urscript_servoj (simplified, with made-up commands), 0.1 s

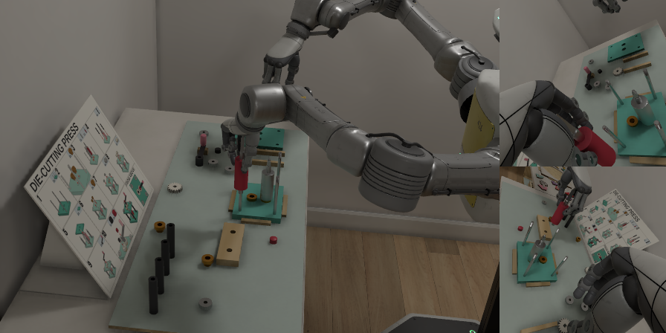R joints 93 81 -73 121 102 -54 13, 595 -206 233, 1 0 -100, 64 77 0, 29, tips 15 28 135, 25 73 136, 7 74 135, -11 44 71. L joints 95 64 -81 107 103 -48 3, 665 116 190, 1 -1 -100, -51 86 -2, 23, tips 15 -31 134, 26 -71 135, 7 -69 135, -11 -46 60. Torso joints 589. Base. Camera 561 1412 958, 6 -86 -51, -99 -10 5
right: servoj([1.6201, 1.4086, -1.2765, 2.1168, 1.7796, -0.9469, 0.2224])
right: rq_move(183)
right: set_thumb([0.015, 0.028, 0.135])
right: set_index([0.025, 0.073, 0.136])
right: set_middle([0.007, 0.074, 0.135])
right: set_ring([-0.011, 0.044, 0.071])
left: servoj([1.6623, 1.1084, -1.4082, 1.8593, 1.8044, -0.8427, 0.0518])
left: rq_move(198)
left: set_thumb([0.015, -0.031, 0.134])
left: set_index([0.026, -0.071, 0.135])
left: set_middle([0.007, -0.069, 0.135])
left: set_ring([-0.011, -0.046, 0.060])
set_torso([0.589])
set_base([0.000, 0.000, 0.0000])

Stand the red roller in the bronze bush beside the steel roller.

right: set_thumb([0.014, 0.028, 0.135])
right: set_middle([0.007, 0.073, 0.135])
left: servoj([1.7363, 1.0682, -1.4087, 1.8550, 1.8308, -0.8557, 0.1153])
left: rq_move(234)
left: set_thumb([0.017, -0.056, 0.125])
left: set_index([0.024, -0.058, 0.131])
left: set_middle([0.006, -0.058, 0.130])
set_base([0.000, 0.000, -0.0003])
